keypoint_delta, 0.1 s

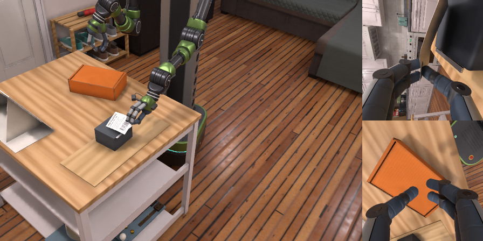R -364 849 1597, 0 100 0, 86 0 51, 13, tips 0 -15 146, 12 14 147, -12 14 147. L -150 926 1122, -52 18 -83, 10 98 15, 0, tips 0 5 145, 12 -8 146, -12 -8 147. Base. Camera 1051, 4 63 78, 100 -6 0

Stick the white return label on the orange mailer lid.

R500500500496500497503500502t500499500i500500500m500500500 L499471499501504502500496500t500492496i500506498m500507497 B500500500
